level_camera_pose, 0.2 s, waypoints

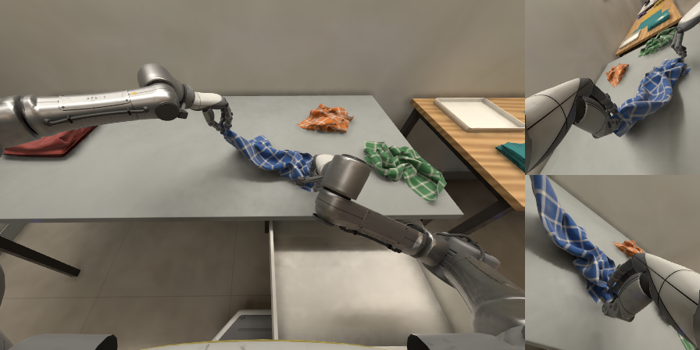R 170 490 400, 2 99 14, 11 -14 98, 32, tips 15 26 134, 25 75 135, 7 75 135, -12 75 132. L -131 396 558, 15 98 13, -79 20 -58, 0, tips 18 -44 133, 25 -60 135, 6 -59 135, -11 -55 131. Base. Head 0 49. Camera 1367, 0 75 66, 100 0 0
R542623350502599514511486598032t500500500i500500500m500500500r500500500 L467599389515598513421520442000t500500500i500500500m500500500r500500500 B500500500 E500500

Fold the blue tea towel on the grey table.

L460597385517598514423522440000t501487495i498509496m500505498
